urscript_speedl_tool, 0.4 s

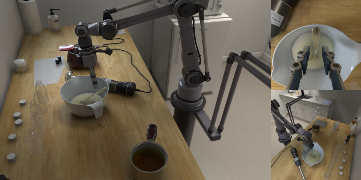R -173 608 853, 11 99 -7, 25 -10 -96, 28. Camera 736, 0 60 80, 100 0 0

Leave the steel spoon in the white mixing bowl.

speedl(in_tool([0.115, 0.036, -0.202, 0.16, -0.72, -0.04]), a=5)
rq_move(92)
